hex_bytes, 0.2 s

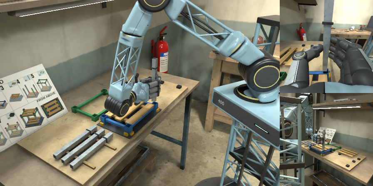R 58 518 1083, 59 0 80, 80 1 -59, 14, tips 0 -20 175, 30 17 177, 0 17 177, -30 17 178. Base. Camera 718, -1 47 88, 100 2 0

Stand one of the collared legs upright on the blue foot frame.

7CE8218138007EA7D8FFF800800800800800800800800800800800800800800800
